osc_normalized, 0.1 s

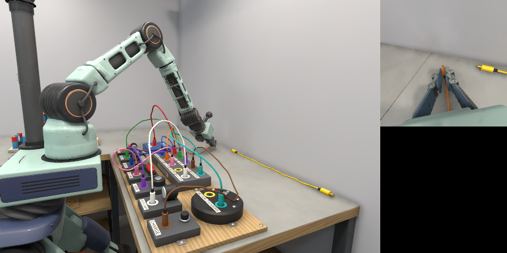R 656 308 23, 66 48 -58, 58 -81 0, 11. Base. Camera 86 -691 309, 40 90 -17, 92 -40 1

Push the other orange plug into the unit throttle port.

[-0.053, 0.009, 0.152, -0.038, -0.008, 0.014, 1.00, 0.000, 0.000, 0.000]
